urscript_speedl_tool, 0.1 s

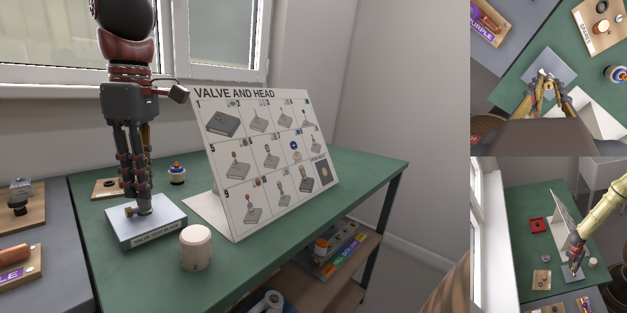R -167 180 364, 0 100 0, 8 0 100, 23. Base. Camera 1046, 1 31 95, 100 -4 0

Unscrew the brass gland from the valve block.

speedl(in_tool([0.000, 0.000, 0.000, 0.00, 0.01, -0.20]), a=5)
rq_move(182)
set_base([0.000, 0.000, 0.00])
